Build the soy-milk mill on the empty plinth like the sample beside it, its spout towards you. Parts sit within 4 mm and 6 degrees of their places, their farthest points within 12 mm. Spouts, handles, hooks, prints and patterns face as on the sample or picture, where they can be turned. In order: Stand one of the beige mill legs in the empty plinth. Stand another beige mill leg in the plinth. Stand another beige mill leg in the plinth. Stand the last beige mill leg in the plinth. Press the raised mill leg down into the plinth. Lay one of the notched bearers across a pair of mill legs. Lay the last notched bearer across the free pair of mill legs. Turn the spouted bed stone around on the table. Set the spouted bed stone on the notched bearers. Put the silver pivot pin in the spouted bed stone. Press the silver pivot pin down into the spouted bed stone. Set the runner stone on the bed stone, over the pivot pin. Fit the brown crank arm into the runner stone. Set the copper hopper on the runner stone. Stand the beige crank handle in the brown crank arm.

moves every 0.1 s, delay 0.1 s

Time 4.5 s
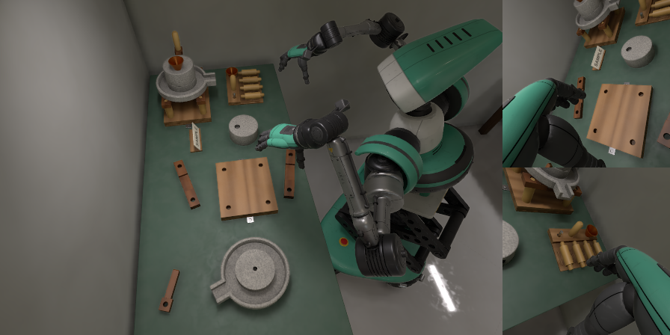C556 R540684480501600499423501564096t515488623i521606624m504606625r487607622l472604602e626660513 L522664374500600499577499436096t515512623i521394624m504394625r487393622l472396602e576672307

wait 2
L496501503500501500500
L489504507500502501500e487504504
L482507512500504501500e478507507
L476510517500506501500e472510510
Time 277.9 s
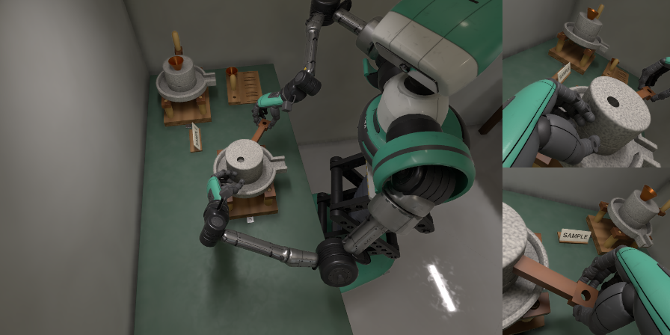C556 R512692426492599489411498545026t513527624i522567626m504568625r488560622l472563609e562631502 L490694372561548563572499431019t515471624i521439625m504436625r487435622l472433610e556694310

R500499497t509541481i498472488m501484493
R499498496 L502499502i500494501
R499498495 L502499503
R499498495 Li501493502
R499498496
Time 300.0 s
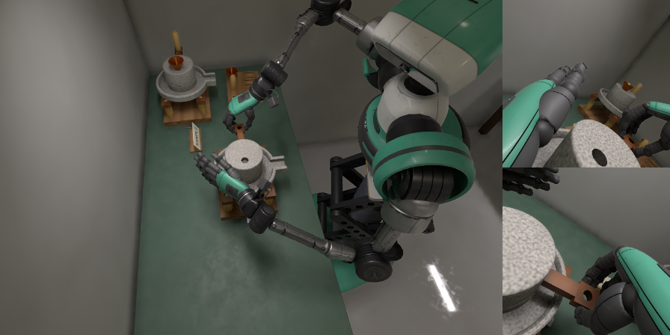C556 R492692420498599488401497487031t510526624i517571626m504572626r487562622l472564609e561630502 L487685385506524597598518489030t555396574i527356596m504347602r482355598l460377585e584707315

R500500500t501494500i500505500m500505500r500507500l500507500
Rt502492500i502507499m500506499r500511500l500511500
Rt503494500i503503499m500502499r501511500l500510500
Rt503498501i503500500r501510499
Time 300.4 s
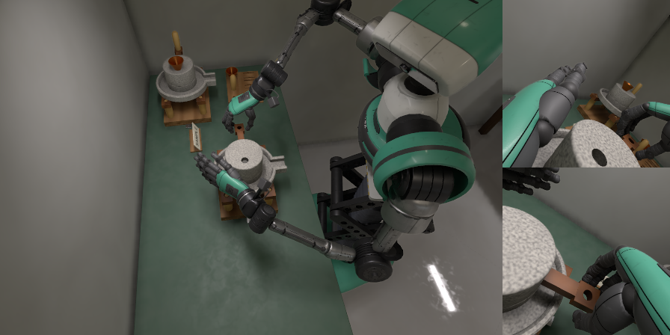C556 R492692420499599488401497486042t512520624i518576625m504577626r487571622l472573609e561630502 L487685385506524597598518489030t555396574i527356596m504347602r482355598l460377585e584707315

Ri502498500r501504500
Rm500499500r501500500
Rt501500500r500498500
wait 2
R500493500 L499499494
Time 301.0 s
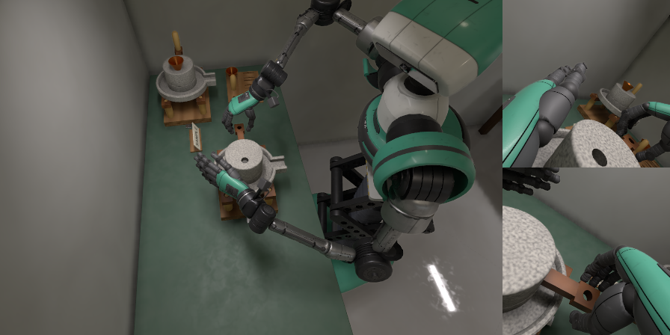C556 R492692420498599488401497486041t515519624i520575625m504575625r488576621l472577609e561630502 L487685385506524597598518489030t555396574i527356596m504347602r482355598l460377585e584707315

R500486501500501500500t500497500i501503500m500503500r500503500l500503500 L498498485
R500482505t500491500i501509500m500508500r500509500l500508500 L496497472
R499483512501503500500t500486500i500514500m500514500r500514500l500513500 L495496462
R497489524501505500500i500511500 L493495453501500501500
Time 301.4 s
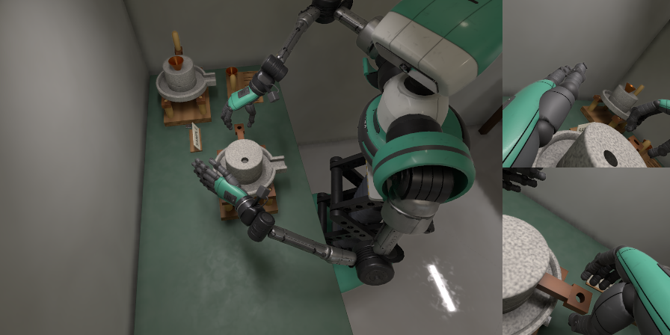C556 R492687422498599488401497488052t515513624i521580625m504580625r487581621l472583609e562629502 L485685377506524597598518489030t555396574i527356596m504347602r482355598l460377585e584707313

R496497535501507499500e518498514 L493494449
R496503543501508499500l500501500e521500515 L493495448
R495506545501508500500 L493495448
R495508546501509500500l500501500 L493496449
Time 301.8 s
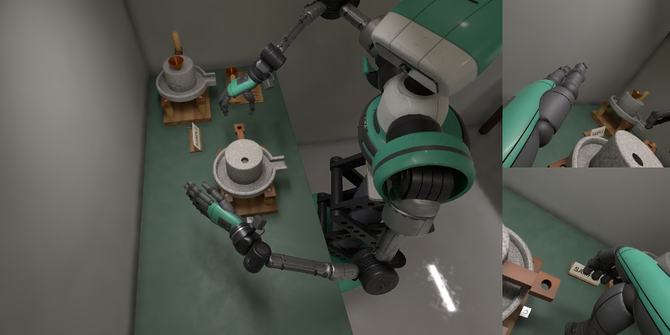C556 R490686436498599490400498498070t515504624i521589625m504589625r487590621l472591609e569628507 L482683357506524597598519490030t555396574i527356596m504347602r482355598l460377585e583704307

R495510547502509499500 L493497450
R494510549502509499500 L493498452
R494512550502510499500 L493500453
R494512551501510500500e517504508 L494503456
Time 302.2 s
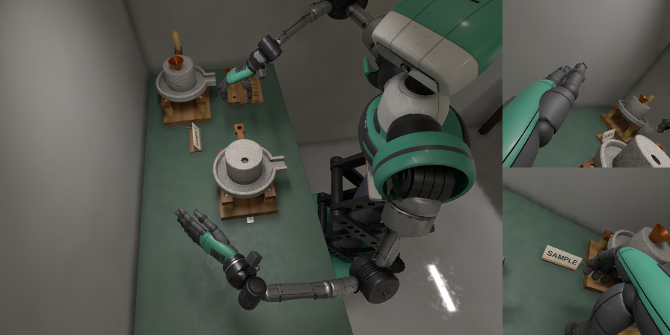C556 R487690456498600492401498510070t515504624i521589625m504590625r487590621l472592608e577631512 L479682336506524597598519490030t555396574i527356596m504347602r482355598l460377585e579700301

R494513551501510500500e514503506 L494505460
R494513552502510500500e514505506 L496508472
R494514553502510499500e512505505 L498509484
R494514554501511499500e508503503 L499506494
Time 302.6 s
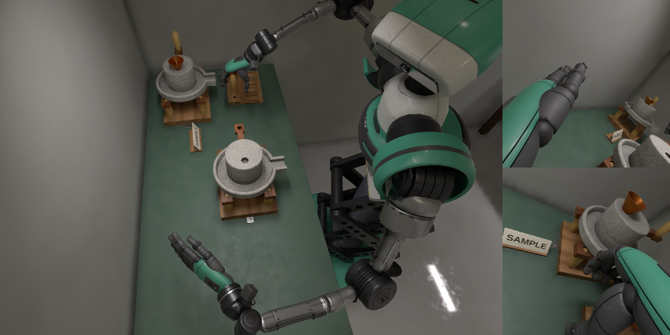C556 R485695477497600495403498524070t515504624i521589625m504590625r487590621l472592608e584633515 L477684322506524597598518489030t555396574i527356596m504347602r482355598l460377585e575696297

R494514554501511499500 L500502498
R494515553502510499500 L500500500
R494516552502510499500
R494515550501510500500
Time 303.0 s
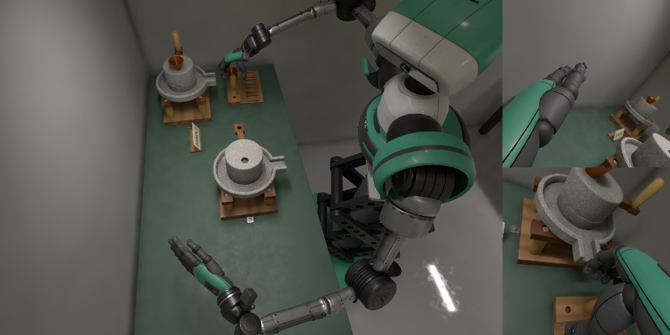C556 R483702499498600496408500538070t515504624i521589625m504590625r487590621l472592608e586635516 L477685321506524597598518489030t555396574i527356596m504347602r482355598l460377585e575696297

R494515549501510500500
R494515548502509500500
R494516547502509499500
R494517546501509499500e488504495
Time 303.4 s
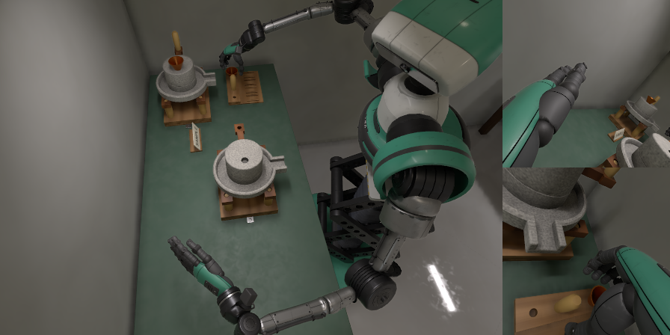C556 R480708520499600498414500550070t515504624i521589625m504590625r487590621l472592608e585638516 L477685321506524597598518489030t555396574i527356596m504347602r482355598l460377585e575696297

R494517544501509499500e485502493
R495518541501508500500
R496519535501507500500
R498518524501505500500
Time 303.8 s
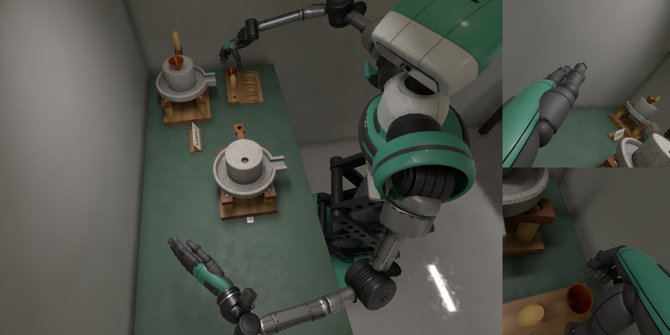C556 R478716537500600499420501560070t515504624i521589625m504590625r487590621l472592608e579639513 L477685321506524597598518489030t555396574i527356596m504347602r482355598l460377585e575696297

R498514513
R499508506501501500500
hold
hold
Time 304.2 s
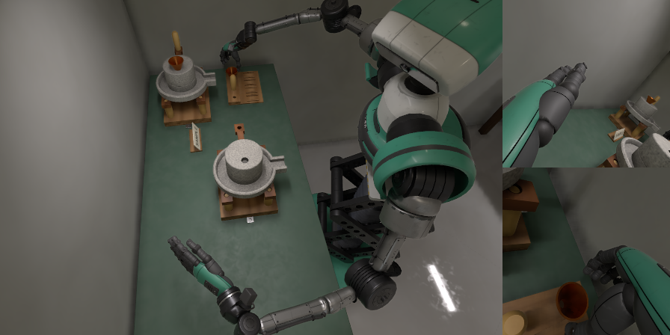C556 R477721543500600499423501563070t515504624i521589625m504590625r487590621l472592608e575643511 L477685321506524597598518489030t555396574i527356596m504347602r482355598l460377585e575696297

hold
hold
R500499500
hold
hold
R500499500
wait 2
R500503500
R500508500500499500500
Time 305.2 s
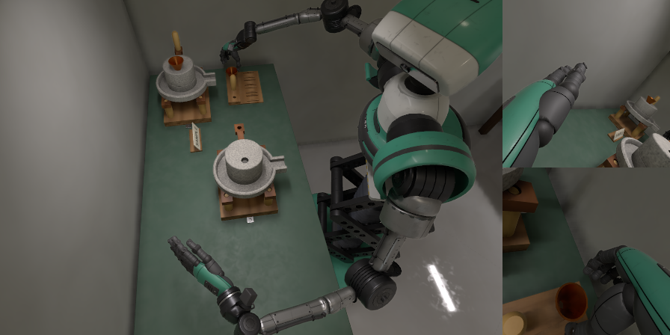C556 R477721543500600500423500563070t515504624i521589625m504590625r487590621l472592608e575643511 L477685321506524597598518489030t555396574i527356596m504347602r482355598l460377585e575696297

R500513499
R500516499
R500514500
R501510500
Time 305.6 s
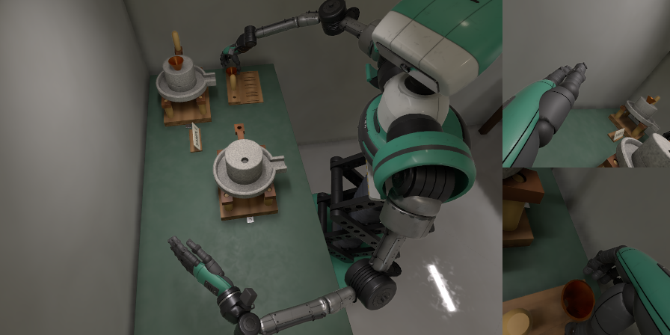C556 R477726543500600500422500563070t515504624i521589625m504590625r487590621l472592608e573645510 L477685321506524597598518489030t555396574i527356596m504347602r482355598l460377585e575696297

R501505500
hold
R500500500
Rt500503500i500497500m500497500r500497500l500495501
Rt500506500i500495500m500495500r500494500l500493501
Ri500495500
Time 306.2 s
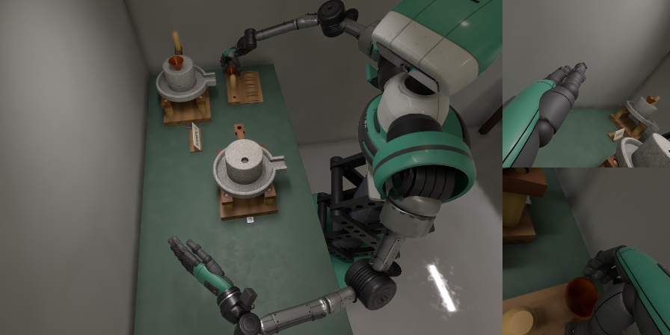C556 R477728542500600500422500563069t515504624i521588625m504589625r487589621l472590609e573646510 L477685321506524597598518489030t555396574i527356596m504347602r482355598l460377585e575696297

Rt500505500i500495500m500495500r500495500l500496500
Rt500505500i500495500m500495500r500495500l500496500
Rt500505500i500495500m500495500r500495500l500496500
Rt500504500i500495500m500495500r500495500l500496500
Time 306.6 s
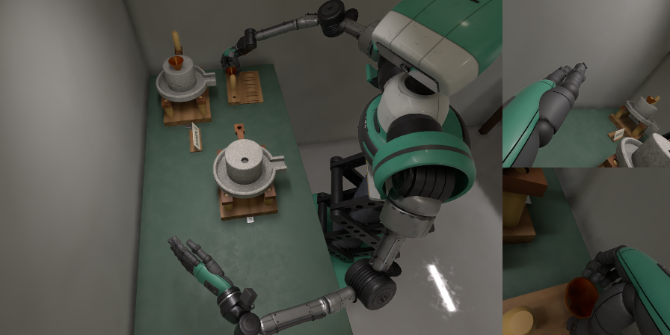C556 R477728542500600500422500563056t515511624i521582625m504583625r488582621l472583609e573646510 L477685321506524597598518489030t555396574i527356596m504347602r482355598l460377585e575696297

Rt500499500i499500500m500495500r500495500l500496500
Rt501502500i500499500m501500500
Rt501505500i500499500
Rt500507500i500497500m500501500r500498500l500499500
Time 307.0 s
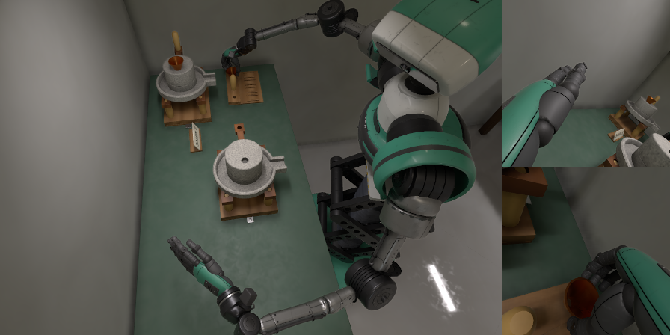C556 R477728542500600500422500563054t515511624i521580625m504579625r488576621l472578609e573646510 L477685321506524597598518489030t555396574i527356596m504347602r482355598l460377585e575696297

Rt500505500m500499500
Rm500498500
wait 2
R500493500
R500485500
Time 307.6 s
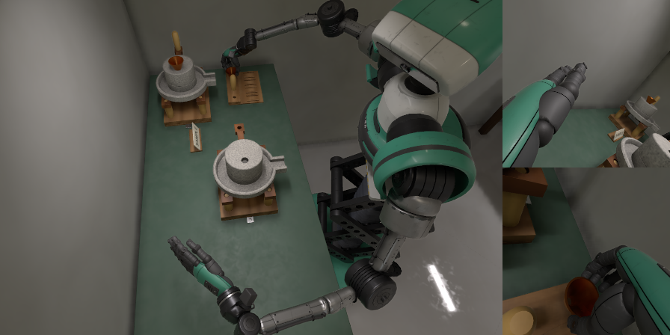C556 R477728542500600500422500563052t515513625i521580626m504580626r488574621l472577609e573646510 L477685321506524597598518489030t555396574i527356596m504347602r482355598l460377585e575696297

R500471498
R501460494500499500500
R502452485499498500500e515478509
R503451476499496499500
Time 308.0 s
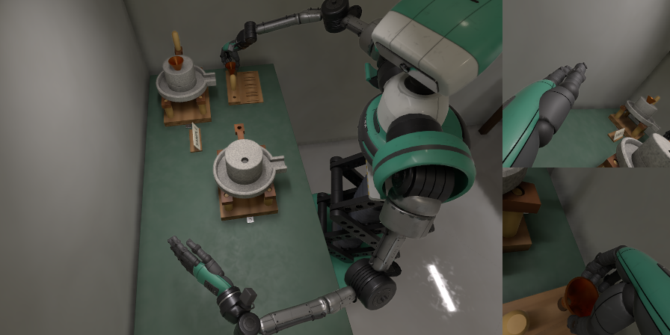C556 R477718542500600500422500562052t515513625i521580626m504580626r488574621l472577609e576642512 L477685321506524597598518489030t555396574i527356596m504347602r482355598l460377585e575696297

R504454467499495498500
R504459461499494498500
R504464456498493498500
R505467452498493498500
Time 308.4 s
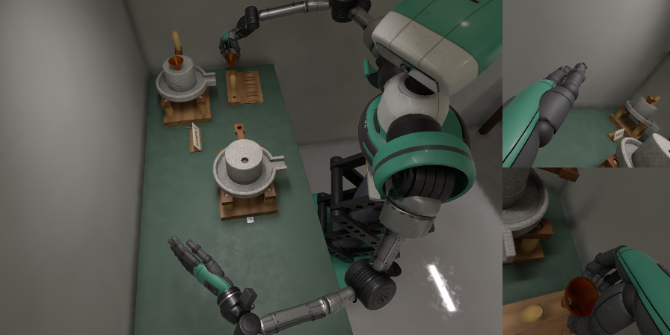C556 R479698527502600499417502556052t515513625i521580626m504580626r488574621l472577609e584634515 L477685321506524597598518489030t555396574i527356596m504347602r482355598l460377585e575696297

R505471449498493498500
R505474448498492497500e499489499
R505477447498492497500e497489498
R505479445499492497500e493490496
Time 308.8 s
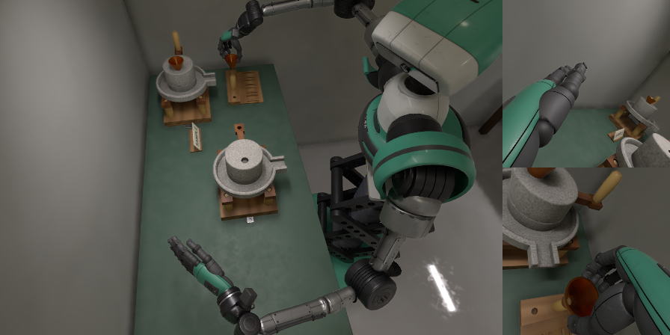C556 R481687510504600497413505549052t515513625i521580626m504580626r488574621l472577609e584631515 L477685321506524597598518489030t555396574i527356596m504347602r482355598l460377585e575696297

R505481444499492497500e490491495
R505481445499492498500e488490494
R506485445498492497500e486491492
R505485445498492497500e484492491
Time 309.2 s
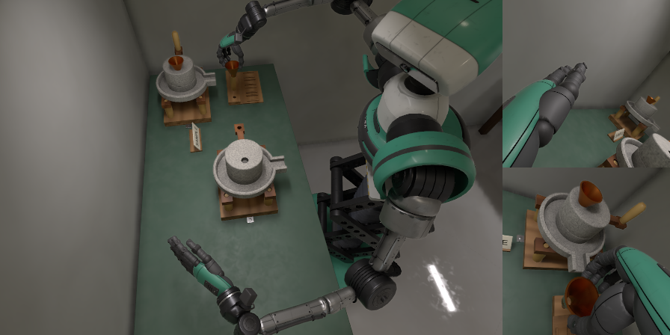C556 R483679487508600497408508538052t515513625i521580626m504580626r488574621l472577609e581627514 L477685321506524597598518489030t555396574i527356596m504347602r482355598l460377585e575696297

R505486444499491497500e482490489
R505487444499491498500e480490487
R505487444499492498500e479489485
R506488445499492497500e478489483
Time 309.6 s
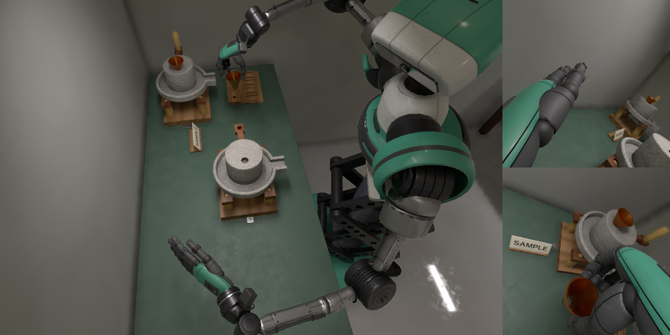C556 R485674464512599497404512527052t515513625i521580626m504580626r488574621l472577609e574623509 L477685321506524597598518489030t555396574i527356596m504347602r482355598l460377585e575696297

R505489446499492497500e476490480
R505489447499492498500e478488479
R505491448500492498500
R505491449500492498500
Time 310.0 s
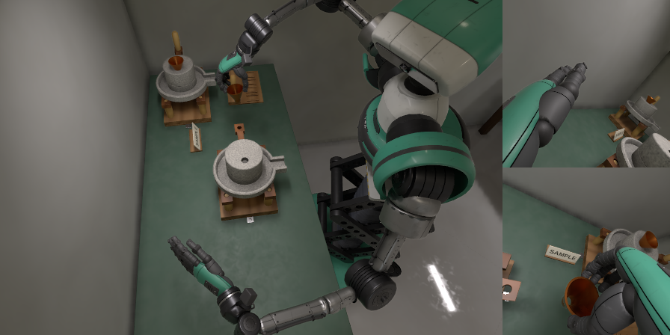C556 R487669442516599497403516516052t515513625i521580626m504580626r488574621l472577609e564619501 L477685321506524597598518489030t555396574i527356596m504347602r482355598l460377585e575696297

R505491449499493498500
R505492450499493498500
R505494452500493498500e481491471
R505496453500493498500e482492470
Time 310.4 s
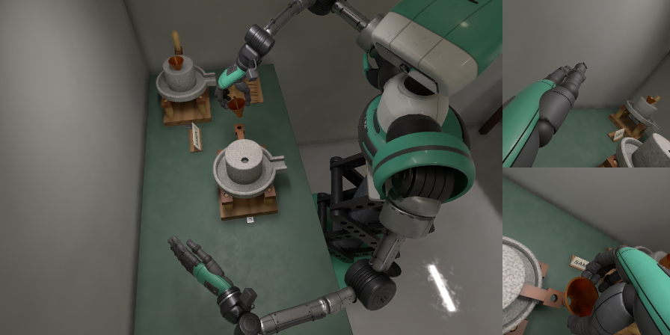C556 R490666421519598499402519505052t515513625i521580626m504580626r488574621l472577609e555616491 L477685321506524597598518489030t555396574i527356596m504347602r482355598l460377585e575696297

R504496454500493498500e483494469
R504498456499494498500e484497469
R505501458499494498500e486498470
R504503459500494498500
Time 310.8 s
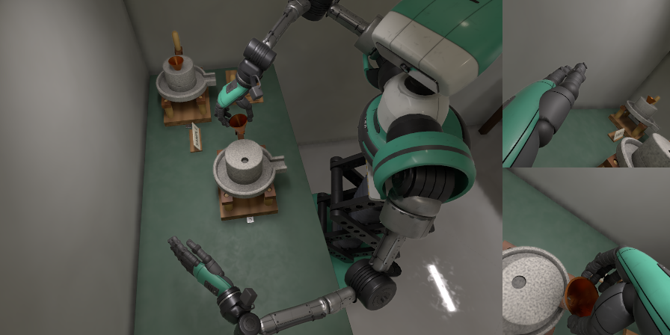C556 R492664402522598501403522496052t515513625i521580626m504580626r488574621l472577609e548613478 L477685321506524597598518489030t555396574i527356596m504347602r482355598l460377585e575696297

R504507463500494499500
R504513468500495499500
R502514479
R501514489
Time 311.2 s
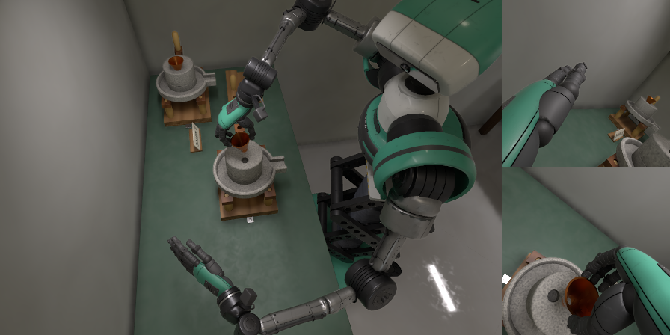C556 R493667387524597503404524488052t515513625i521580626m504580626r488574621l472577609e543614466 L477685321506524597598518489030t555396574i527356596m504347602r482355598l460377585e575696297

R500509496500499500500
hold
hold
hold
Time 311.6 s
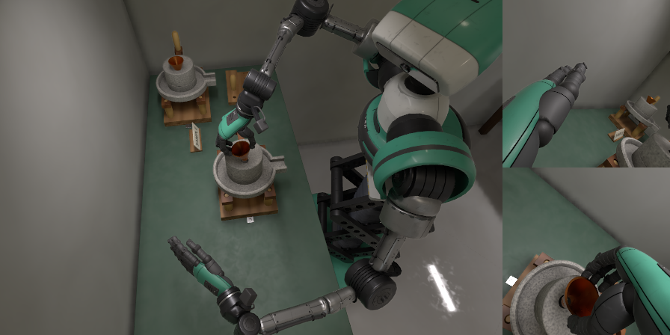C556 R493671384525597504404525486052t515513625i521580626m504580626r488574621l472577609e541616464 L477685321506524597598518489030t555396574i527356596m504347602r482355598l460377585e575696297

R501502501501500500500
R502504501502500499500
R502505500
R500504500
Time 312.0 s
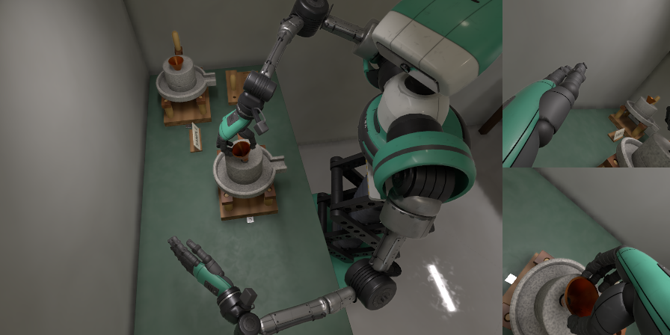C556 R494673384525597505404526487052t515513625i521580626m504580626r488574621l472577609e541616463 L477685321506524597598518489030t555396574i527356596m504347602r482355598l460377585e575696297

R500504500
R500503500
R499502500
R498501500
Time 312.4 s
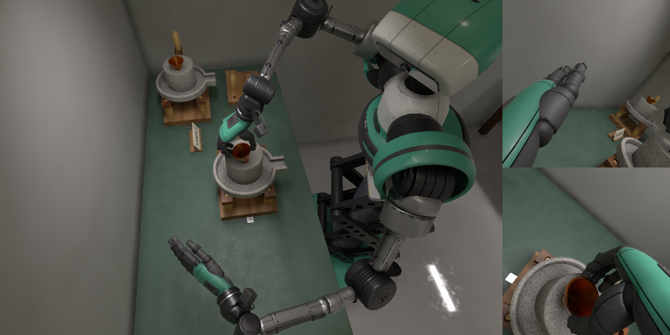C556 R494674384525597505404526487052t515513625i521580626m504580626r488574621l472577609e541617463 L477685321506524597598518489030t555396574i527356596m504347602r482355598l460377585e575696297

R500500500500500503500
R502499500499500507500
R505499501498500510500e506490510
R507500502498500512500e506490510
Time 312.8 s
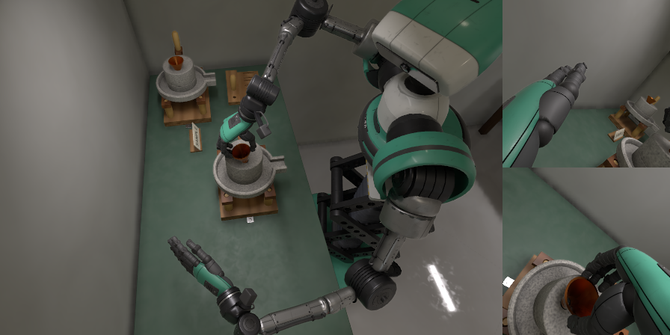C556 R494675384519598504403520487052t515513625i521580626m504580626r488574621l472577609e541617464 L477685321506524597598518489030t555396574i527356596m504347602r482355598l460377585e575696297

R509501502499500513500
R508500501499500512500
R506504501499500507500
R503505500
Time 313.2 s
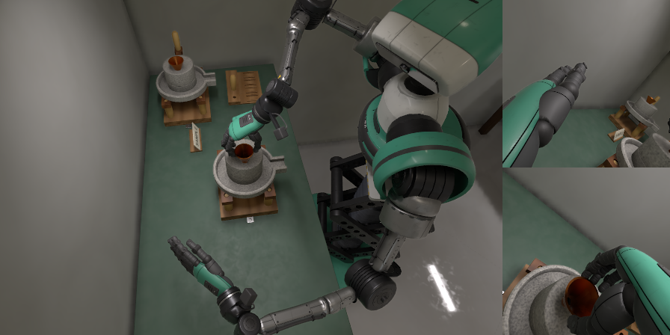C556 R496675384503600502401503486052t515513625i521580626m504580626r488574621l472577609e544613468 L477685321506524597598518489030t555396574i527356596m504347602r482355598l460377585e575696297

R501507500
R500507500500500500500
hold
hold
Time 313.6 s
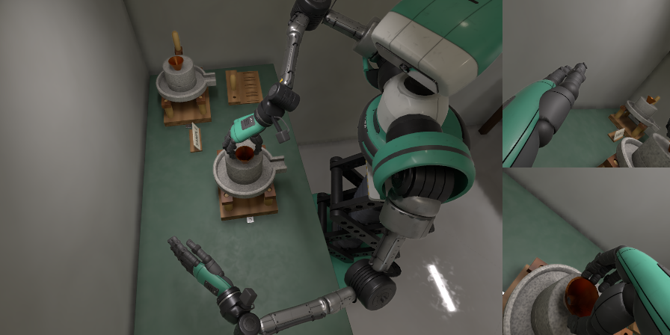C556 R496678384502600502401502486052t515513625i521580626m504580626r488574621l472577609e543614469 L477685321506524597598518489030t555396574i527356596m504347602r482355598l460377585e575696297

R501500500t501505500i501497500m499498500r500499500l500498500
hold
Rt500504500l500499500
Rt500501500i499499500m501500500l500501500
Rt500499500i499501500m501501500r500501500l500502500
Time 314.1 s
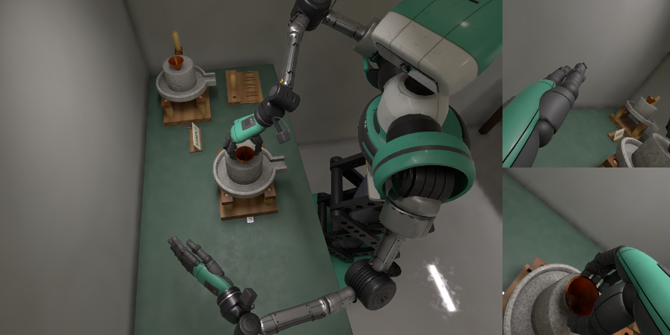C556 R497678384502600502401502487051t515514625i522580626m503579626r488573621l472575609e543615469 L477685321506524597598518489030t555396574i527356596m504347602r482355598l460377585e575696297

Rt500498500i499502500m501502500r500503500l500503500
Rt500497500i500502500m500503500r500504500l500503500
Rt500497500i500503500m500504500r500504500l500504500
Rt500495500i500505500m500506500r500507500l501505500
